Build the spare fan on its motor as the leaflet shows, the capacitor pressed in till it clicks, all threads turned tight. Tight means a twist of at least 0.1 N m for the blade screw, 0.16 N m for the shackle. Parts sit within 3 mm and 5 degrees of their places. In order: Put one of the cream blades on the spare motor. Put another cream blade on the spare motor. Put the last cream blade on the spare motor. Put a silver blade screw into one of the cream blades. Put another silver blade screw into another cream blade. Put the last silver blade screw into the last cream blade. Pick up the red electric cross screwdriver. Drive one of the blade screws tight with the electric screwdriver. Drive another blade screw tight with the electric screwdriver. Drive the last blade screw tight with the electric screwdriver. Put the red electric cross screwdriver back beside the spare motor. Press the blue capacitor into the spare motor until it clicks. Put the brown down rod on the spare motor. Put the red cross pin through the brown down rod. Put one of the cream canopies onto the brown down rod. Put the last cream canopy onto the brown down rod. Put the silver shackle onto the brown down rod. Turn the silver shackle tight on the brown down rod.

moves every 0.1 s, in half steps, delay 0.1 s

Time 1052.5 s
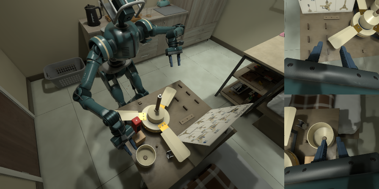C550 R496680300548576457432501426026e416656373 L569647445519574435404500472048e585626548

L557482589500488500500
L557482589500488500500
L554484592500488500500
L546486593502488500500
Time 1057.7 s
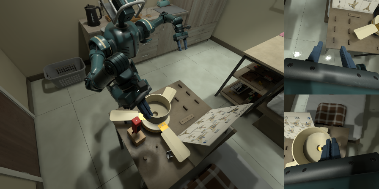C550 R513606313552577463442500419003e445619366 L588641483530574440410500456048e557620588

R536496595500484498500
R537510597500482500500e485510497
R534520593500482500500e479510496
R530532586502484500500e477512496
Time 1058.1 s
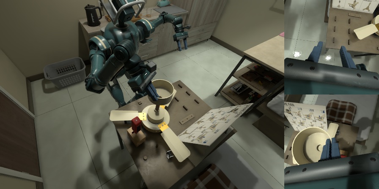C550 R520606336557576469454499411003e443622365 L588641483530574440410500456048e557620588

R529540576502486500500e479514498
R523536559502490500500
R516528542502492500500
R508514523
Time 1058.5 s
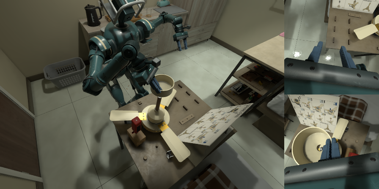C550 R525613348559576474460500408003e441625365 L588641483530574440410500456048e557620588

hold
hold
hold
R502504498498500502500
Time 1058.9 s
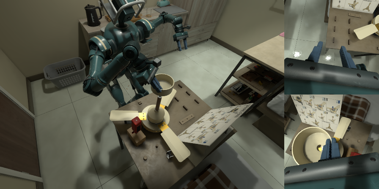C550 R525614350559577475462500408003e441626365 L588641483530574440410500456048e557620588

R503508495499500504500
R505512495499500506500
R503516495499500506500
R502518498
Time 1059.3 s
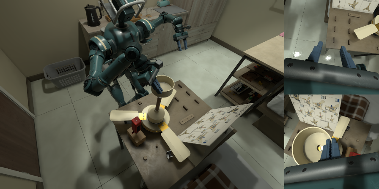C550 R526616349556579475462498408003e442626365 L588641483530574440410500456048e557620588

R500514500
R500506500
R500502500
hold
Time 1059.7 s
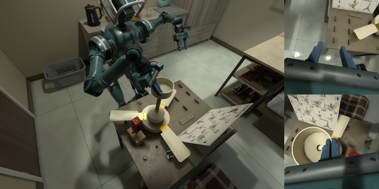C550 R526618349556579475462497408003e441627365 L588641483530574440410500456048e557620588

hold
hold
R500502500
R498504500
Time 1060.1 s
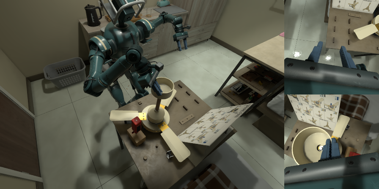C550 R526618349556579475462498408003e441627365 L588641483530574440410500456048e557620588

R498506500
R498506500
R498508500
R500508500
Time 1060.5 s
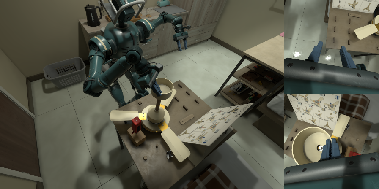C550 R526620349556579475462498408003e440628365 L588641483530574440410500456048e557620588

R500508500
R500510500
R500510500
R500508500
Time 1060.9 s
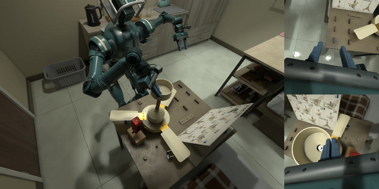C550 R526622349556579475462498408003e440629365 L588641483530574440410500456048e557620588

R500506500
R500504500
R500502500
hold
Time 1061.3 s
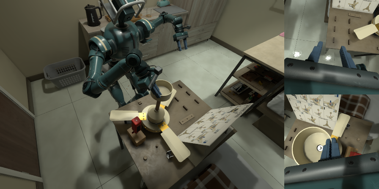C550 R526623349556579475462498408003e439630365 L588641483530574440410500456048e557620588

hold
R500514500
R500532500
R500554498
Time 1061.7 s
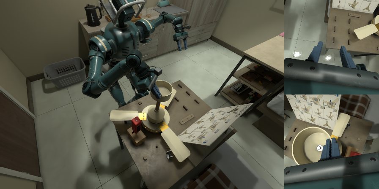C550 R526625349556579475462498408003e439630365 L588641483530574440410500456048e557620588

R500568498
R500576498
R500576500
R500564500
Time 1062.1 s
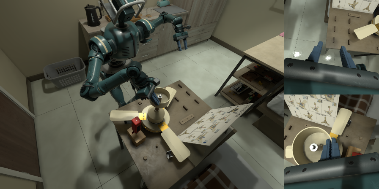C550 R526640349556579475462498408003e434638366 L588641483530574440410500456048e557620588

R500550500
R500532500
R500520498
R500514498
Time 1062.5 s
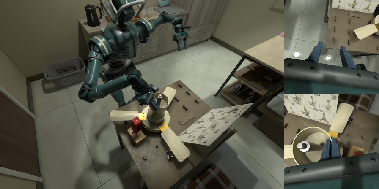C550 R526650349556579475462498408003e429643367 L588641483530574440410500456048e557620588

R500512500
R500508500
R502504500
R502504500
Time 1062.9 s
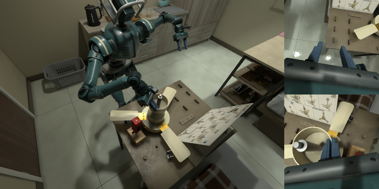C550 R526652349556579475462498408003e429644367 L588641483530574440410500456048e557620588

hold
R500504500
hold
R500504500498500502515
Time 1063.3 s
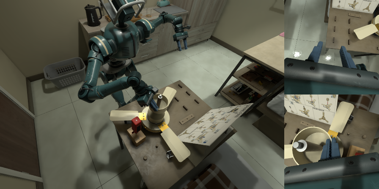C550 R526652349556579475462498408003e429644367 L588641483530574440410500456048e557620588

hold
R502502500500500500500
hold
R498498500
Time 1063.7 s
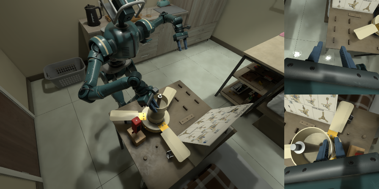C550 R526652349556579475462498408018e429644367 L588641483530574440410500456048e557620588

R493488503
R485476507
R476462513
R468456514
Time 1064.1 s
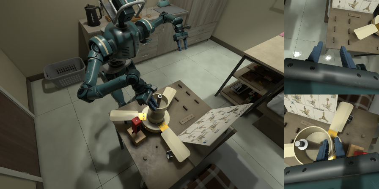C550 R523647351556579475462498408018e427642367 L588641483530574440410500456048e557620588

R472460513
R479470508502500500500
R489484504
hold
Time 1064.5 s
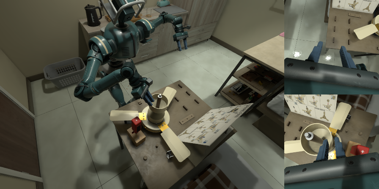C550 R518641352556579475462498408018e425639366 L588641483530574440410500456048e557620588

hold
hold
B500499502
B501494507
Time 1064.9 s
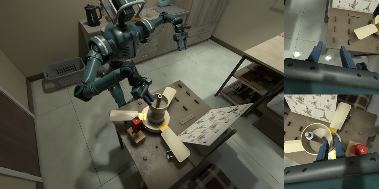C550 R518641352556579476462498408018e425639366 L588641483530574440410500456048e557620588

B502487514
B503481521
B504476528
B505472533
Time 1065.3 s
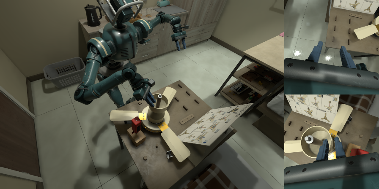C550 R521641350557579478466498406018e427639361 L585641484533574441413500452048e550620587

R500500500 B506468536
B506466539
B506465540
B506466539
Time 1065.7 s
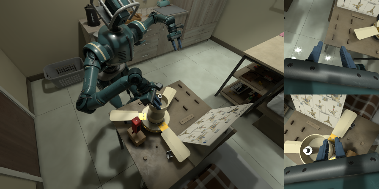C550 R530641345559579486479498402018e436639343 L576641486540574446419500441048e527620584

B506468537
B506472533
B505476528
B503481522
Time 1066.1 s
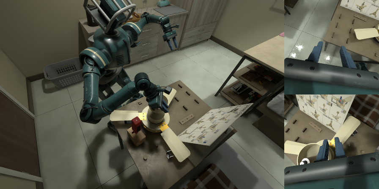C550 R538641342560579492489499401018e445639330 L570641487545574450426500433048e511620579

B502487515
B501494508
hold
hold
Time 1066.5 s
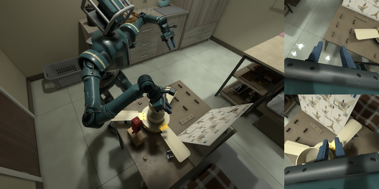C550 R541641341561579494492499400018e448639326 L567641487547574452428500431048e506620577

hold
hold
hold
R500502498500500500534 L502498500500500500492
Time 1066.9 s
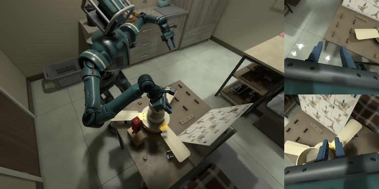C550 R540641341561579494492498400018e448639326 L568641487547574452428500431048e506620577

R500514488500496500500 L514488489500502500500
R499532476500492500500 L528478476498504500500
R498554460500488500500 L539468456496508499500
R498568447500484498500 L540462440493514497500
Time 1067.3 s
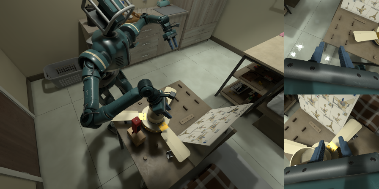C550 R540647337561579497497499400047e443641326 L573637482545573449426499433040e515621574

R497578440502482498500 L521470419491520498500
R496582438502482498500 L498484403487526498500
R496582438500480498500 L480492392485528497500
R496582438500480498500 L471494387485530497500
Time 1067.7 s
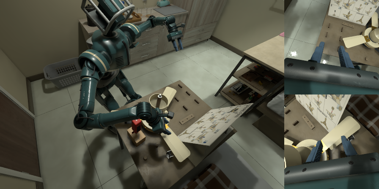C550 R540665323562578506511499401052e435646326 L574632462536568436415495448040e531623564

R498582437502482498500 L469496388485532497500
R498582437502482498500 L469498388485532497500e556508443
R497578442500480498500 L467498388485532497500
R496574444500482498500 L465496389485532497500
